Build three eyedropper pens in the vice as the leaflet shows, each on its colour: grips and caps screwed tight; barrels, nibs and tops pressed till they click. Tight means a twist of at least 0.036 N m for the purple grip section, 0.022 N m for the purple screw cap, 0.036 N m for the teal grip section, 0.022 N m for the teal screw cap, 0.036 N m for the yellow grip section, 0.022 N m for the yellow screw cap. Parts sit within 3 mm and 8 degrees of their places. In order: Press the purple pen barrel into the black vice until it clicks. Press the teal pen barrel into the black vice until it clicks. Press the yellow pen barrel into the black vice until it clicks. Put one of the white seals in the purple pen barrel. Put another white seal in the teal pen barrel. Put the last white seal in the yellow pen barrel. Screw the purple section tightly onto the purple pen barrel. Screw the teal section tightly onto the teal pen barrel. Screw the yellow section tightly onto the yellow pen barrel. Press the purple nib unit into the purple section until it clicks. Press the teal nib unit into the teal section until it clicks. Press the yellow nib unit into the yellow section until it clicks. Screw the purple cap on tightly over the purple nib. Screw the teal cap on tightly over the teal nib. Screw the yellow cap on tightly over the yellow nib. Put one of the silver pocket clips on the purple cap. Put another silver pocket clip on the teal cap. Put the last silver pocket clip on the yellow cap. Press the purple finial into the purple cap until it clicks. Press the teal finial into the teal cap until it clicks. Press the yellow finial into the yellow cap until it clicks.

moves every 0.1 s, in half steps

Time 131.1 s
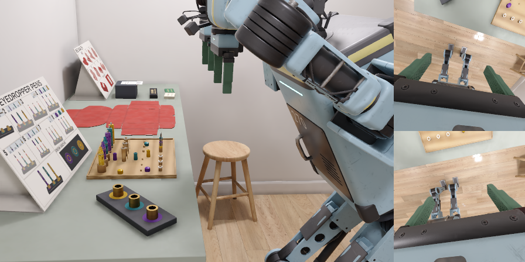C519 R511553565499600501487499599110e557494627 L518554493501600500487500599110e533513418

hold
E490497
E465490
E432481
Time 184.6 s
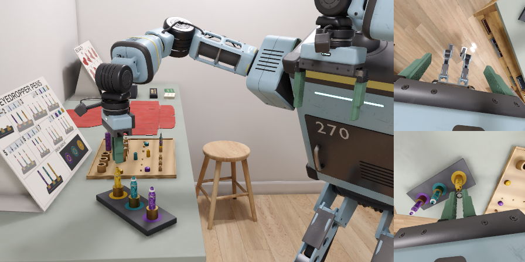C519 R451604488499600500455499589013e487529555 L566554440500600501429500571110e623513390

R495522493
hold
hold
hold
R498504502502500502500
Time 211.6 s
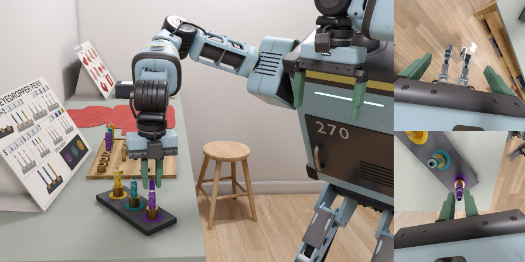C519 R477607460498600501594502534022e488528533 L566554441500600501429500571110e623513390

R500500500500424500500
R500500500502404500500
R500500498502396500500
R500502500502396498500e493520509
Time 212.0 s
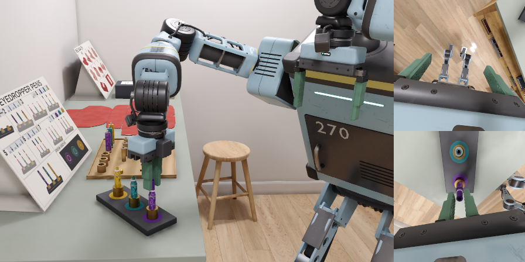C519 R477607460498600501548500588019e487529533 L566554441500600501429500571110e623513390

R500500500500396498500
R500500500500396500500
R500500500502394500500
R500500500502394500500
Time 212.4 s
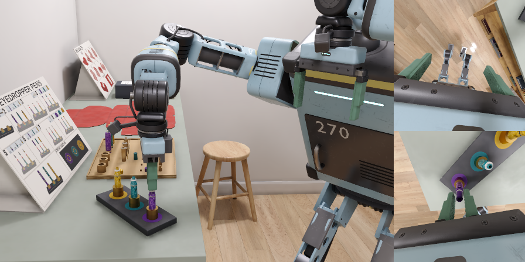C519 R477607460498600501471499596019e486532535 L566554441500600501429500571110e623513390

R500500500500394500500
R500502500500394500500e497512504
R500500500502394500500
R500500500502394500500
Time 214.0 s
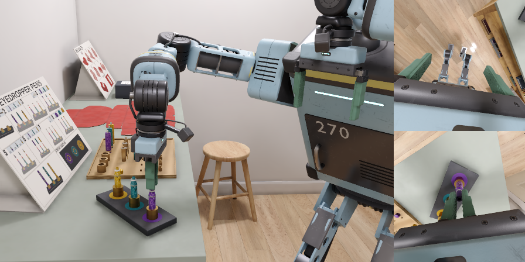C519 R477607460498600501482501402012e485538536 L566554441500600501429500571110e623513390

R500502500498566500500
R500502500498588500497e500500498
R500502500500596500497
R500502500500596500497
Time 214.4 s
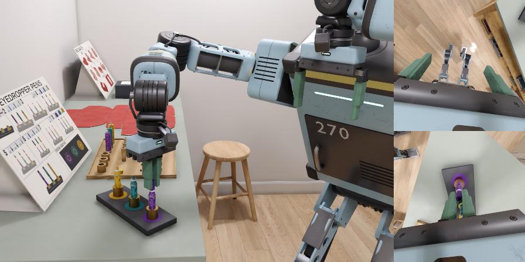C519 R477607460498600501426499432012e485538536 L566554441500600501429500571110e623513390

R500502500498598500505e500498500
R500502500498598500500
R500502498498596500500
R500502498500596500500
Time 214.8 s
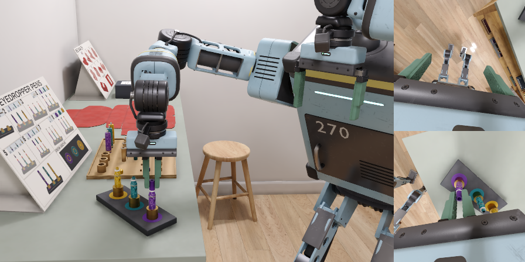C519 R477608460498600500400498500012e485536536 L566554441500600501429500571110e623513390

R500502500500598500500e502494498
R500502500498598500500
R500502500498596500500
R500502500498596500500e501494496
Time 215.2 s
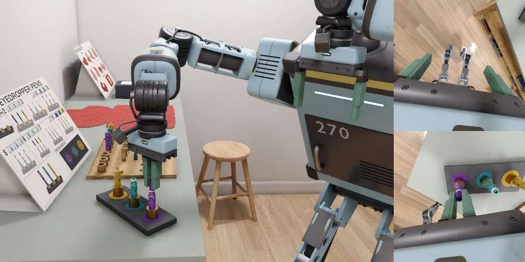C519 R477608460498600500426498567012e486534535 L566554441500600501429500571110e623513390

R500502500500598500500
R500502500500596500500
R498500500498584500500e500498500
R498500500498570500500
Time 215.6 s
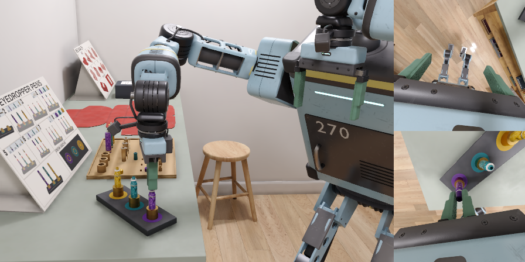C519 R477608460498600500483499599012e486533535 L566554441500600501429500571110e623513390

R500500500500552500500
R500500500500538500500
R500500500500526500500
R500500500500516500500
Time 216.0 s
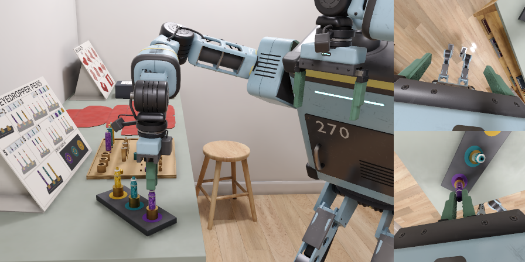C519 R477608460498600501509500600012e486532534 L566554441500600501429500571110e623513390

R500500500500510500500
R500500500500506500500
hold
R500500500500502500500
hold
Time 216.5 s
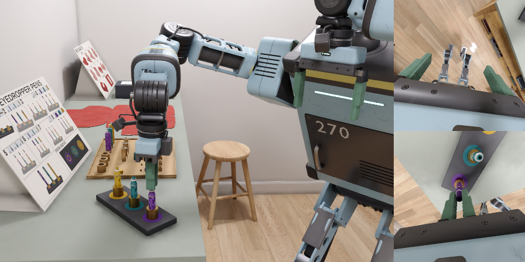C519 R477608460498600501513500599012e486532534 L566554441500600501429500571110e623513390

hold
R500500500500500500510
R500500500500500500509
hold
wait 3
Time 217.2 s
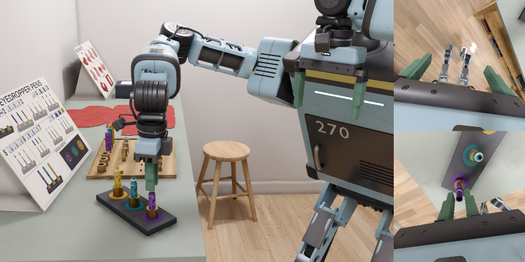C519 R477608460498600501513500599021e486532534 L566554441500600501429500571110e623513390

R500480500
R500458504
R496448519500498500500
R489454542500494500500
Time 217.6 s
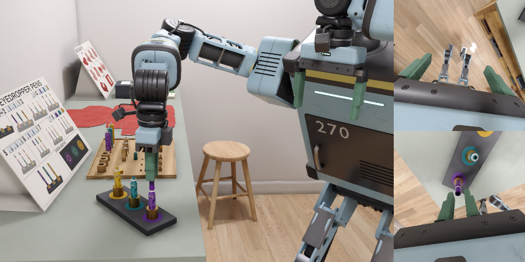C519 R477600462498600501513500599021e487529537 L566554440500600501429500571110e623513390

R481472573500484500500
R476492598500472500500
R473508610500464500500e501530607
R474514612502462498500e507538606
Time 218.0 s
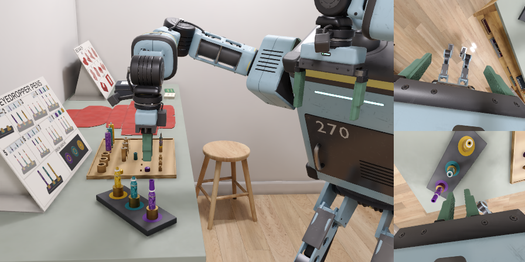C519 R472597481498600500494500600021e487531557 L566554441500600501429500571110e623513390

R473516610502462498500e514540601
R471516608502462500500
R471516608502460500500
R473518610500460500500
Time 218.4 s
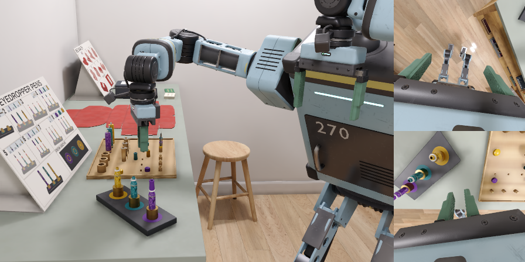C519 R465601506498600501465499594021e492540579 L566554441500600501429500571110e623513390

R473518610500462500500
R471518610502462500500
R471516608502460500500
R471518608502460500500
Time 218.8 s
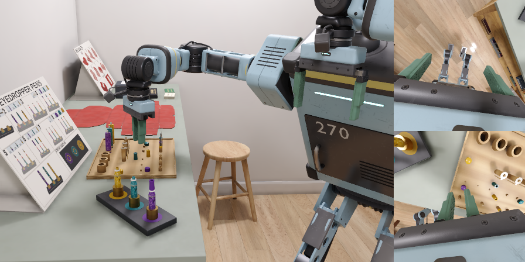C519 R459604531499600500439499579021e501552596 L566554441500600501429500571110e623513390

R471524608502464500500
R472532602502468500500e541542541
R478546579502478500500
R485558554502488500500
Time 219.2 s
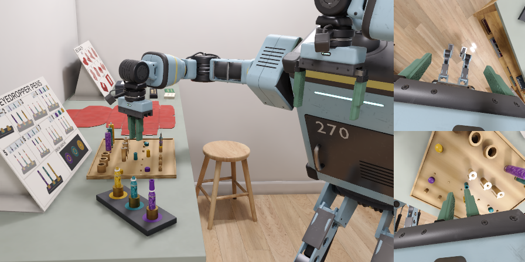C519 R454612552500600501423499563021e510562605 L566554441500600501429500571110e623513390

R491556527
R497546506
R500526500
hold
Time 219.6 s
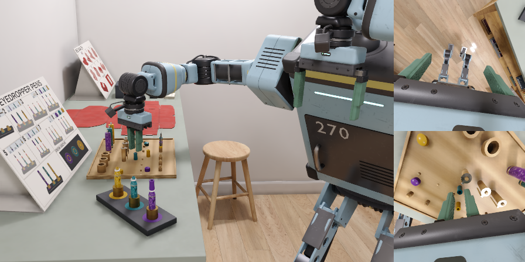C519 R453621556500600502421499562021e511563606 L566554441500600501429500571110e623513390

hold
R500518500498500500500
R498534502
R498532502
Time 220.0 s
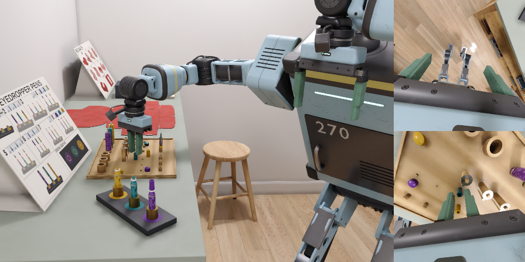C519 R453625556500600501421499562021e511564606 L566554441500600501429500571110e623513390

R500520500500500502500
R500510500
hold
hold
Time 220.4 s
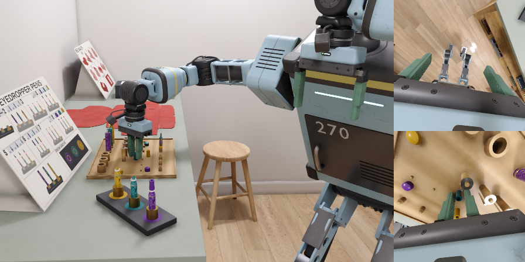C519 R453628556499600501421498561021e511564606 L566554441500600501429500571110e623513390

R500500498498500500488
hold
hold
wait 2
R500500502500500500497
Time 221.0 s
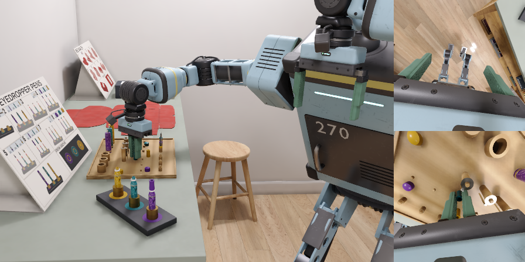C519 R453628556499600500421499561012e511564606 L566554441500600501429500571110e623513390

R500500502500500500505
hold
hold
R500494498
R500486498
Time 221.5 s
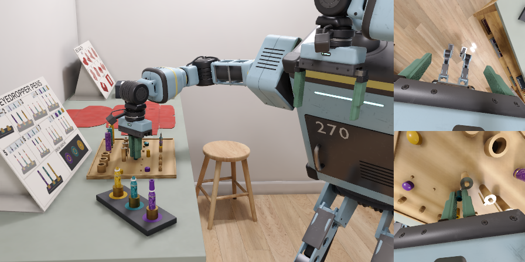C519 R453628556499600500421499561012e512564606 L566554441500600501429500571110e623513390

R500470500
R500452502
R501432496502498500500
R502422484502490500500
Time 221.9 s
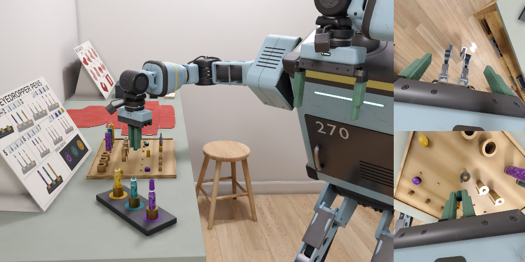C519 R453617556499600500421499561012e512564606 L566554441500600501429500571110e623513390

R507432455502462500500
R510450430500432500500
R510468420500414500500
R511480422500406502500
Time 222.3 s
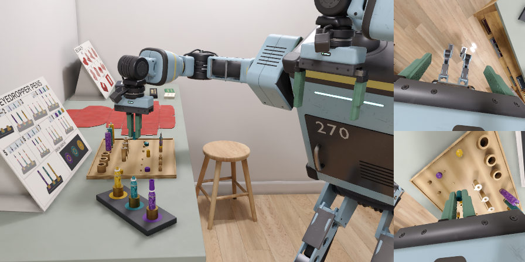C519 R454606542499600501402499520012e505557601 L566554441500600501429500571110e623513390

R513488426500406502500
R511488424500404500500
R511488424500404500500
R511490424500404500500e468468452
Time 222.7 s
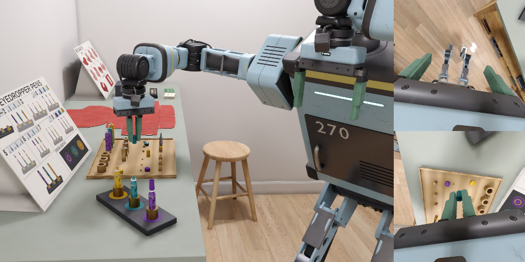C519 R457603525498600501414499450012e498547591 L566554441500600501429500571110e623513390

R511490424500404500500e472470449
R511490424500402500500
R509486424500404500500
R511488424500404500500
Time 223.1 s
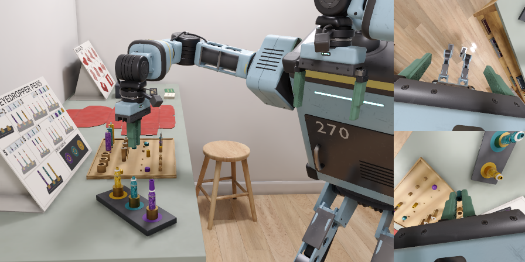C519 R459600508499600501470500405012e492540579 L566554441500600501429500571110e623513390

R511490424500404500500
R511490424500402500500e482482438
R511490424500402500500e484488437
R511494424500404500500
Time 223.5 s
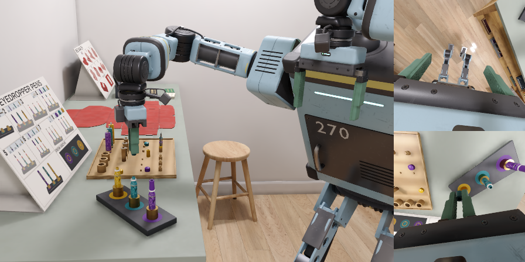C519 R462598491499600501542501409012e487535564 L566554441500600501429500571110e623513390

R510502416500410500500
R510512416500424500500
R509526440500452500500
R505534471500480500500
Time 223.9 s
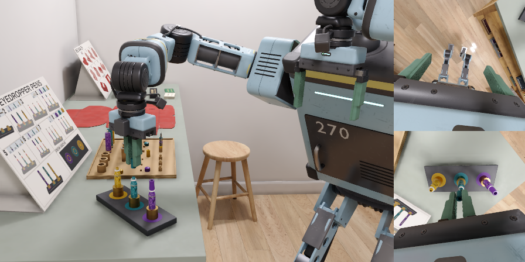C519 R464601475499600501584501445012e485534548 L566554440500600501429500571110e623513390

R499524494
hold
R500500500498500500500
hold
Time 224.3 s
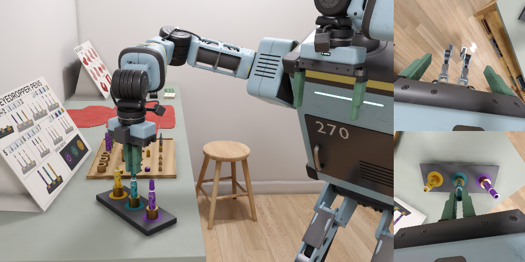C519 R464604474499600501585501447012e485535547 L566554441500600501429500571110e623513390

hold
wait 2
R500502502502500500500
hold
R498504502
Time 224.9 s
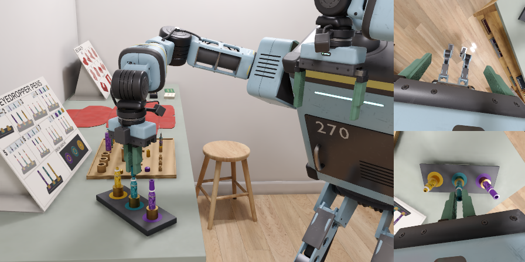C519 R464605474499600501585501447012e485535547 L566554441500600501429500571110e623513390

R498504502
R500508500
R500510500500504498500
R500508500500522500500
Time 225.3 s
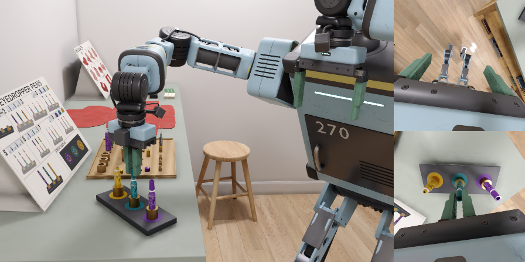C519 R464606474500600502584501446012e485536547 L566554441500600501429500571110e623513390

R500502500500546500500
R500502500502574500500
R500502500502594502500e500500496
R500502500502604502500
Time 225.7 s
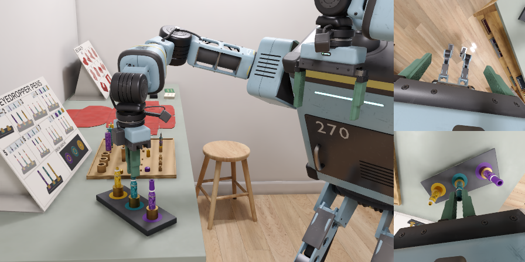C519 R464606474500600502546501411012e485535546 L566554441500600501429500571110e623513390

R498502500500606502500
R498502500500606502500
R500502500502606500500
R500502500502606500500
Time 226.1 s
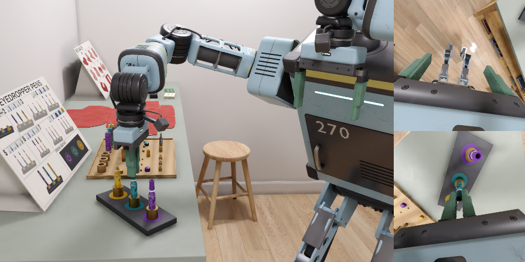C519 R464606474500600501468501405012e485533546 L566554441500600501429500571110e623513390

R500502502502606502500
R500502502502604502500e502494498
R500502502502604500500
R500502500500606500500
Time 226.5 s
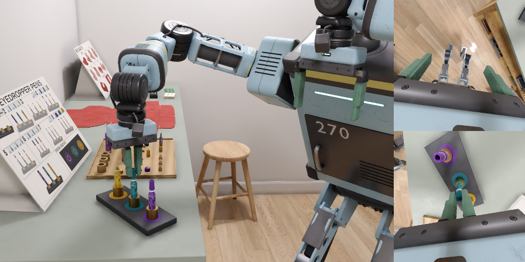C519 R464606474500600501410501457012e486531545 L566554441500600501429500571110e623513390

R500502500502606500500
R500502500502606500500
R500502500502606502500
R500504502502606502500e502494498
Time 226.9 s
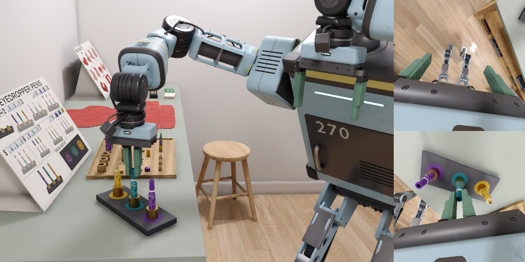C519 R464606474500600501406500535012e487528544 L566554441500600501429500571110e623513390

R500504502500606502500
R498504502500606500500
R498504500502606500500
R498504500502606502500
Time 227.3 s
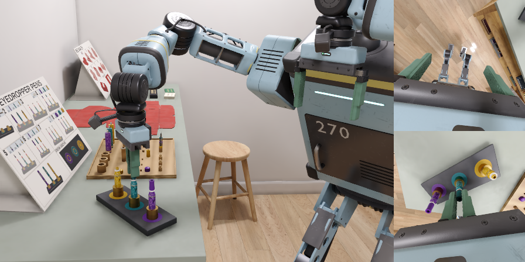C519 R464606474500600501460499592012e488525543 L566554441500600501429500571110e623513390

R500504500502606502500
R500504502502604502500
R498504502500604500500
R498504502500606500500
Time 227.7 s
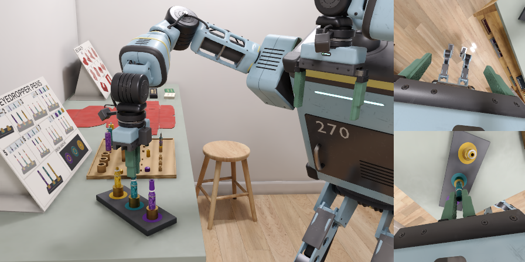C519 R464606474500600501538499592012e489522541 L566554441500600501429500571110e623513390

R500504500502606502500
R500504500502606502500
R500504500502602502500
R498504502502584500500e500502498
